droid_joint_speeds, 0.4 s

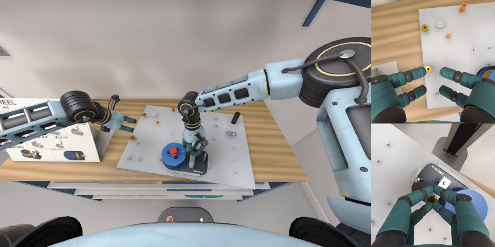R joints 111 11 -124 99 -59 69 134, 367 -38 98, -24 -11 -96, -45 89 1, 0, tips 19 -6 130, 19 7 130, -19 5 129, -19 -8 129. L joints 99 78 -106 128 -109 63 -51, 463 266 145, 41 -11 -90, -25 -97 0, 21, tips 19 18 109, 19 -18 109, -19 -19 109, -19 19 109. Torso joints 748. Base. Head 0 52. Camera 128 2 582, 62 0 -78, 0 -100 0

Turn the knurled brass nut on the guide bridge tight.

[0.01, -0.05, 0.05, 0.00, -0.10, 0.12, -0.41, 1.00, 0.000, 0.000, 0.000, 0.000, 0.000, 0.000, 0.000, 0.002, -0.001, 0.000, -0.002, 0.002, 0.00, 0.00, 0.00, 0.00, 0.00, 0.00, 0.00, 0.82, 0.000, 0.000, 0.000, 0.000, 0.000, 0.000, 0.000, 0.000, 0.000, 0.000, 0.000, 0.000, 0.000, 0.000, 0.000, 0.000, 0.00, 0.00]
